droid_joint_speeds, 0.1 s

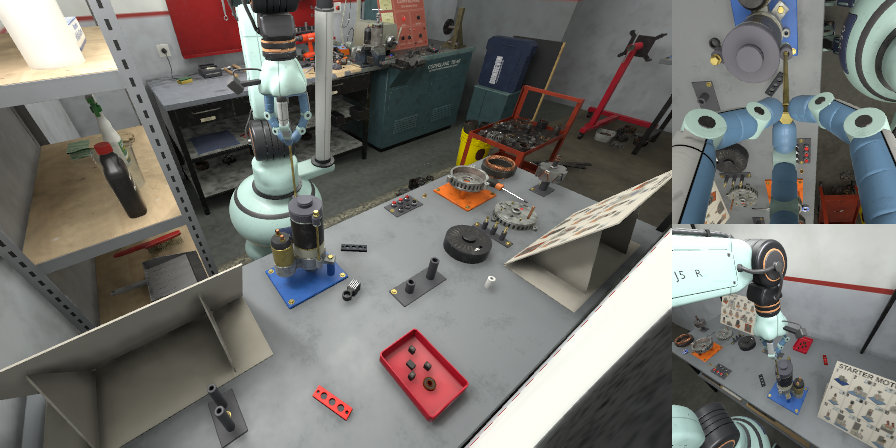R joints 14 -25 116 1 83 -161, 243 -57 391, 1 -1 -100, -84 54 -1, 6, tips 0 -9 146, 11 6 146, -9 6 146. Torso joints 308. Base. Camera 802 -302 658, -64 41 -65, 55 84 -1

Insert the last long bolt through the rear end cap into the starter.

[-0.05, -0.03, 0.09, -0.05, -0.10, 0.06, 0.90, 0.000, 0.041, -0.035, -0.046, -0.026, -0.051, 0.046, -0.030, -0.051, 0.000, 0.000, 0.000, 0.00]
